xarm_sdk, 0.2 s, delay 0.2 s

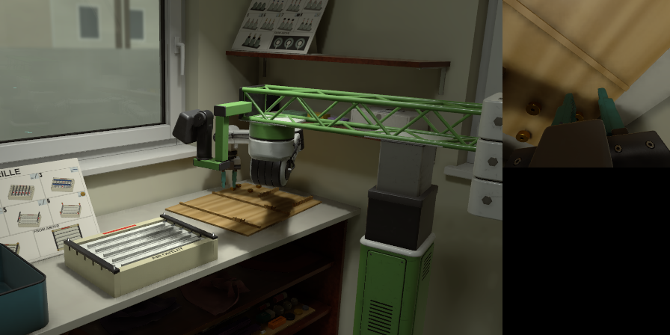R 781 -427 51, -1 1 -100, 74 67 0, 36. Base. Camera -445 1355 678, 51 -82 -25, -84 -54 3
arm.set_servo_cartesian([781.5, -426.9, 51.3, -180.0, -0.4, 132.3])
arm.set_gripper_position(325)
base.move(0.0, 0.0, 0.0)

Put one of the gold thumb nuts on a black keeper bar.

arm.set_servo_cartesian([732.6, -497.0, 57.0, -179.7, -0.1, 130.4])
base.move(0.2, 0.0, 0.0)
